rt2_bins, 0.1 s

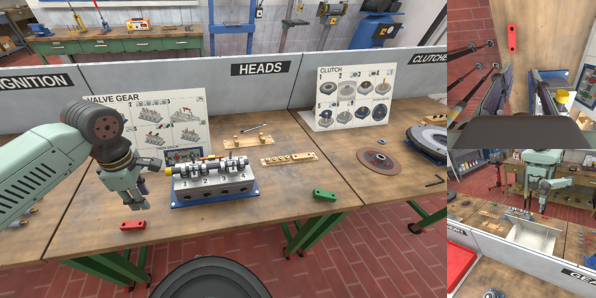R 517 163 125, -1 -1 -100, 100 -8 -1, 34. Base. Head -10 44. Camera 237 -14 544, 71 -12 -69, -17 -98 0

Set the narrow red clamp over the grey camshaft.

0 122 141 119 128 128 126 182 128 128 128 128 128
